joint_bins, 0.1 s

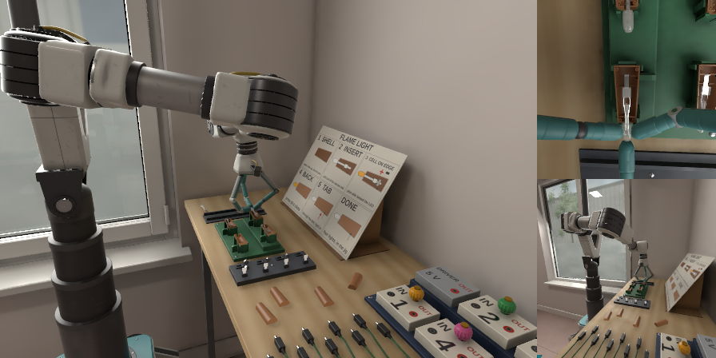R joints 83 24 -106 116 70 -76 -54, 477 22 29, 6 1 -100, -87 50 -5, 10, tips 0 -11 167, 10 6 167, -10 6 168. Torso joints 362. Base. Camera 169 -924 492, 34 88 -33, 93 -36 0

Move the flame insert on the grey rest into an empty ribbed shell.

127 128 128 128 127 128 128 12 128 128 128 128 128 128 128 128 128 128 128 128 128
